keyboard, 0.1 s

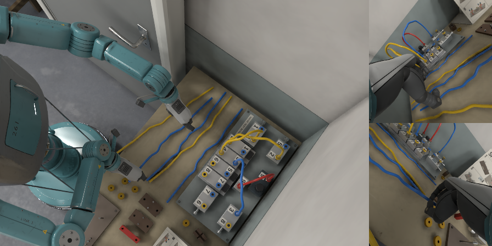R -194 1355 175, 0 100 0, 83 0 -56, 0, tips 18 42 105, 18 58 107, 6 45 63. L -29 1277 349, 0 100 0, -75 0 66, 35, tips 15 -12 111, 15 -82 112, 6 -44 74. Base. Camera 1406, -1 97 26, 100 1 0

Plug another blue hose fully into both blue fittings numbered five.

R> a13 r6 s16 L> a4 f14 x1
